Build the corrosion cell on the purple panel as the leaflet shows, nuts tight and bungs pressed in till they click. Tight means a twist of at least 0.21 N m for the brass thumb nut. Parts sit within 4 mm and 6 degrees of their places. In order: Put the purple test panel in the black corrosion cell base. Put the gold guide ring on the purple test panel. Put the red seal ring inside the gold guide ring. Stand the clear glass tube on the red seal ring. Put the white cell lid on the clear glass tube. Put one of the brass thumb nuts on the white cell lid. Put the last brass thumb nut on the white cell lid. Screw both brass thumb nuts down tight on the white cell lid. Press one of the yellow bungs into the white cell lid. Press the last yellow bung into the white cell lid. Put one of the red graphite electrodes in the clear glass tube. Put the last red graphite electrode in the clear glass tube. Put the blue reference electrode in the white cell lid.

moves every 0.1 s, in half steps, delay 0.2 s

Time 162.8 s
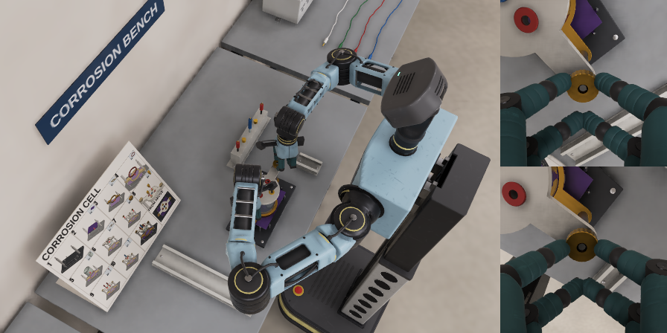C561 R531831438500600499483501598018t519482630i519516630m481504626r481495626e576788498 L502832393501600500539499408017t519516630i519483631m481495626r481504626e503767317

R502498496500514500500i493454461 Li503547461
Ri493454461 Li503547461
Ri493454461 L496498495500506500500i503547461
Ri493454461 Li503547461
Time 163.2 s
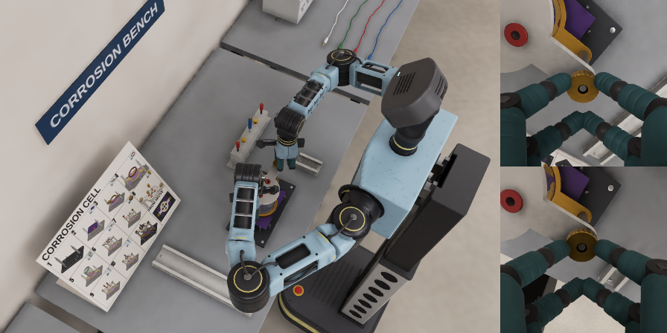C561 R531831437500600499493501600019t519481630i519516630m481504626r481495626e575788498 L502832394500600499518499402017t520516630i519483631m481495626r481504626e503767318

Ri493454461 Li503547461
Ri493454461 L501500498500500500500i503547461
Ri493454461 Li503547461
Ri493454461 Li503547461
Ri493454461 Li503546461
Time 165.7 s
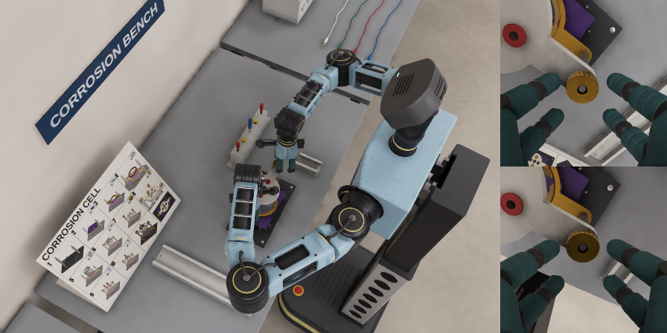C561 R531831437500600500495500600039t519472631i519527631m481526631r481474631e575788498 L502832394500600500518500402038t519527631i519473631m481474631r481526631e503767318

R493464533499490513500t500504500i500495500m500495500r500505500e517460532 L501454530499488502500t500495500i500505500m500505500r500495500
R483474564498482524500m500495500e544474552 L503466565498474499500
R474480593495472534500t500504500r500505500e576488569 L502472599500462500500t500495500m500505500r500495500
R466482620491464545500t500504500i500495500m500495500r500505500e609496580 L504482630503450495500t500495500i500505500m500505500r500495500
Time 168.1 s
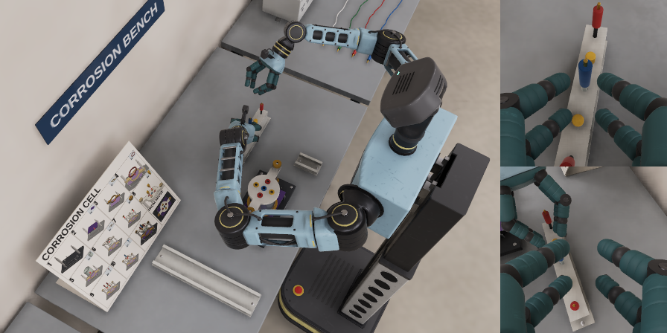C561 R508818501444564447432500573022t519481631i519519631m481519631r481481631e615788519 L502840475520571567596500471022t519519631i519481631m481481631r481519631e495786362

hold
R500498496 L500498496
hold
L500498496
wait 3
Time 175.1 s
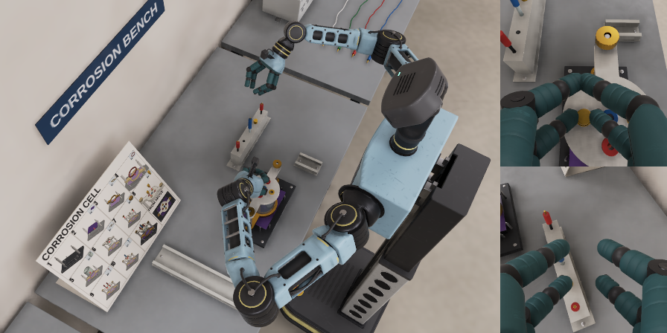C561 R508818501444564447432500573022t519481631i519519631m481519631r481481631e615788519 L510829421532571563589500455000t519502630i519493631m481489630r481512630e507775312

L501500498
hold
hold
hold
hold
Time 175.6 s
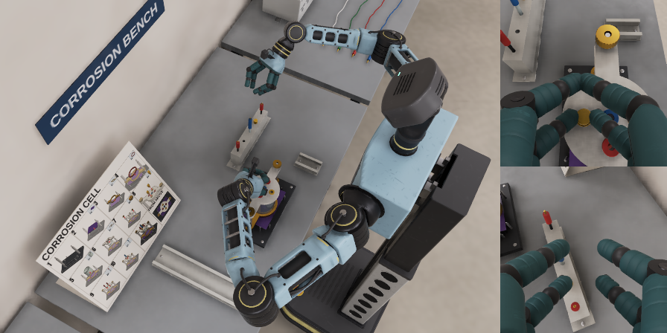C561 R508818501444564447432500573022t519481631i519519631m481519631r481481631e615788519 L510829421532571563589500455000t519502630i519493631m481489630r481512630e507775312

hold
L501498498t500478485
L501494498t500486490i500526482m500527484r500473484
Lt500502498i500506495m500509496r500491496
Lt500514501i500490500m500495500r500504500
Lt500514502i500488501m500493501r500506501
L503496499m500492501r500506501
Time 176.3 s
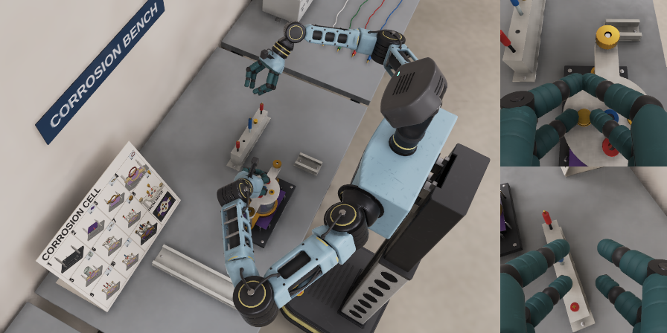C561 R508818501444564447432500573022t519481631i519519631m481519631r481481631e615788519 L510829421532571563589499455000t519506629i519494629m481488630r481514630e507775312

Lm500495501
Lm500498500r500501500
R503508495500498500500 L503488499
R502520488501496498500 L503470499m500501500
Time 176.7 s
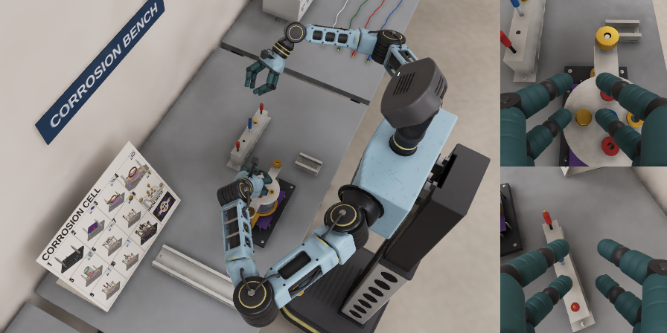C561 R508818501444564447432500573022t519481631i519519631m481519631r481481631e615788519 L510828421532571563589500455019t519518631i519483631m481481631r481519631e507775312

R503542479505492496500 L496460495496500503500
R501562469507488495500 L483462489490496506500
R502578462508486493500 L461472476481494510500t500512500i500487500m500488500r500511500
R502584460508484493500 L433478463469488515500t500520500i500480500m500480500r500519500
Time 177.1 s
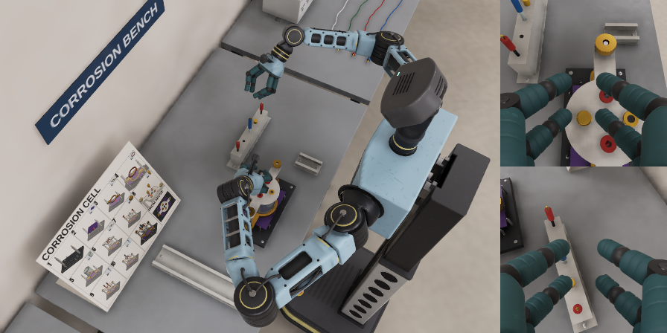C561 R508822499447566447429500571022t519481631i519519631m481519631r481481631e614789519 L510824421532572562589500455020t519518631i519482631m481481631r481519631e508774312

R503576465506486494500 L407482449464484516500m500482500
R503558474505490496500 L387486436462480515500
R504540484 L373486428468478512500i500495500
R504520493503498499500 L367488422479476509500
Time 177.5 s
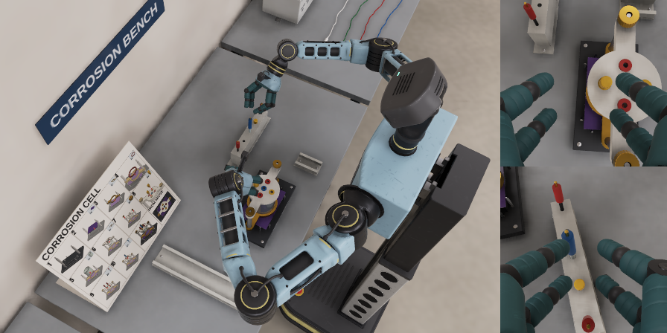C561 R508836492454570445423500564022t519481631i519519631m481519631r481481631e610793516 L498820414522583551592500461055t519536631i519465631m481465631r481535631e507772312

R502506496 L365490421494476503500
L364492419507476499500
L370494421523478496500
L380496427532480495500
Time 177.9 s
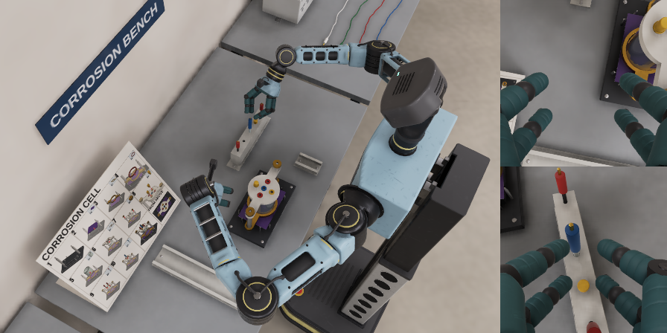C561 R508840491455571445422500563022t519481631i519519631m481519631r481481631e610795516 L475818401512589544596500474059t519538631i519462631m481462631r481537631e508770311

L401498439534482496500
L428498453531486497500
L455498470523490499500
L478498486
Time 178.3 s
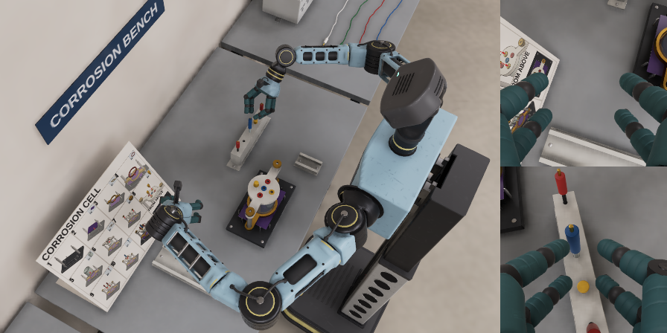C561 R508840491455571445422500563022t519481631i519519631m481519631r481481631e609795515 L455818390510579560599499484059t519538631i519462631m481462631r481537631e510771309

hold
L501498498
hold
hold
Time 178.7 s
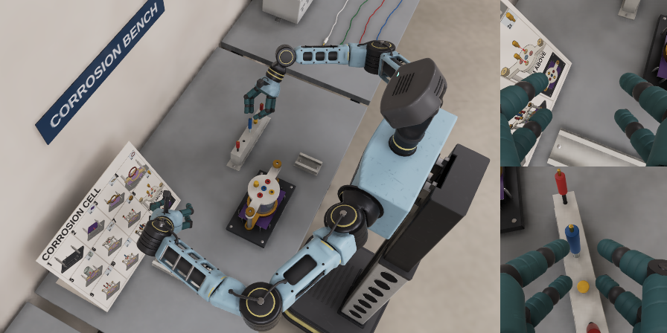C561 R508840491455571445422500563022t519481631i519519631m481519631r481481631e609795515 L450817387508574567599500488059t519538631i519462631m481462631r481537631e510771309

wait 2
R504500502 L504498500
L506498501
hold
R504498500
hold
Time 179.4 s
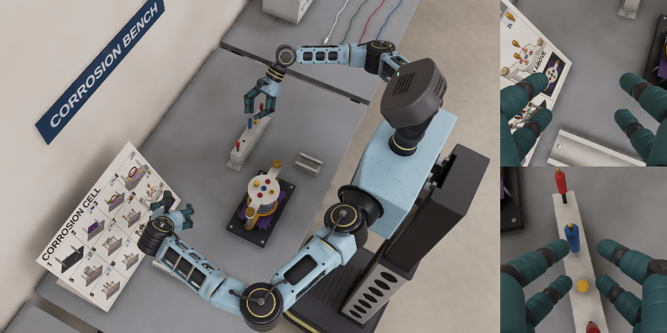C561 R508840491455571445422500563022t519481631i519519631m481519631r481481631e609795515 L451817387508574566599500488059t519538631i519462631m481462631r481537631e510771308

L502500501
hold
R503506499
R503518499
R503530499
R503536499
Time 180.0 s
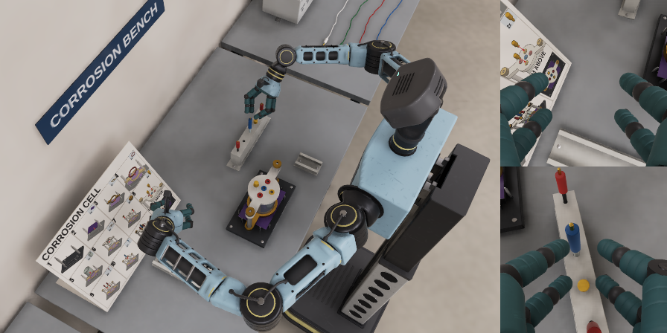C561 R509840491455571445422500563022t519481631i519519631m481519631r481481631e610795516 L451818387508574566599500488059t519538631i519462631m481462631r481537631e510771308

R503538499
R504536500
R504528500t500505500i500494500m500495500r500504501
R503518499
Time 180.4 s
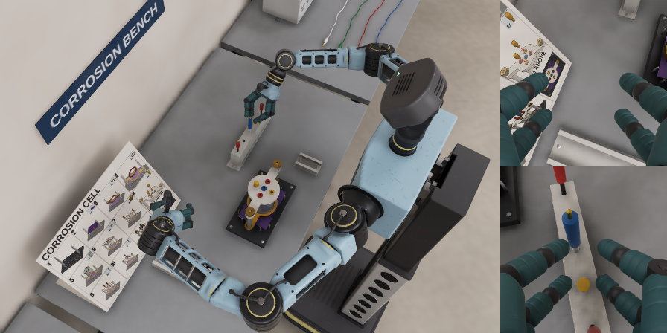C561 R508846491455571445422500563022t519481631i519519631m481519631r481481631e609797514 L451818387508574566599500488059t519538631i519462631m481462631r481537631e510771308

Rt500505500i500494500m500495500r500504500
R503502499t500505500i500494500m500495500r500506500
Rt500505500i500494500m500495500r500506500
Rt500505500i500494500m500499500r500501500
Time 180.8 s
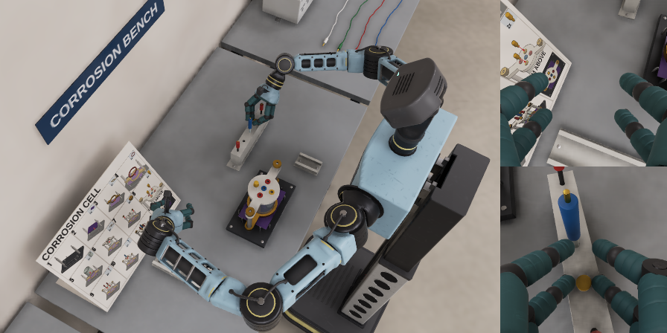C561 R509850491455571445422500563013t519486631i519514631m481515631r481485631e609799513 L451818387508574566599500488059t519538631i519462631m481462631r481537631e510771308

Rt500506500i500494500m500500499
Rt500505500i500495500m500500499
Rt500503499i500495498m500493498r500508498
Rt500509494i500484491m500481492r500520491
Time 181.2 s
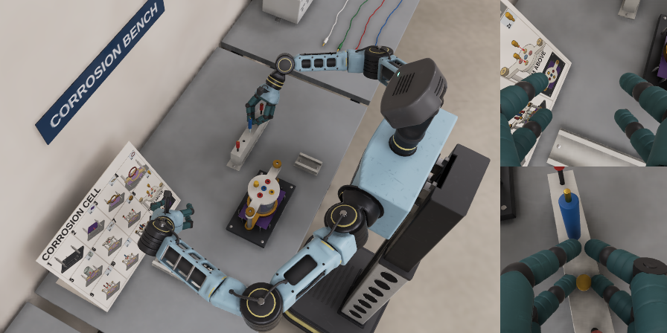C561 R509850491455571445422500563000t519492631i519508632m481514632r481486632e609799513 L451818387508574566599500488059t519538631i519462631m481462631r481537631e510771308

Rt500518488i500472480m500468482r500532481
Rt500523484i500465472m500461473r500539472
hold
Ri500467474r500538473
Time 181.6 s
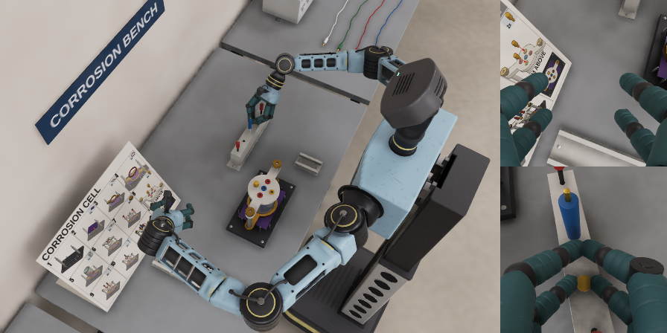C561 R509850491455571445422500563000t519494630i519505630m481513631r481488631e609799513 L451818387508574566599500488059t519538631i519462631m481462631r481537631e510771308

R503496499t500521486
R503476499e499486506
R503452499e502476513
R505420491
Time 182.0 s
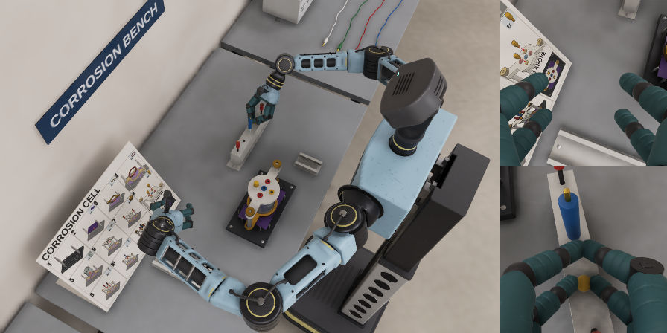C561 R509850491455571445422500563000t519495629i519504630m481512631r481488631e609799513 L451818387508574566599500488059t519538631i519462631m481462631r481537631e510771308

R507398479
R509382450
R514382421
R518398389500502500500
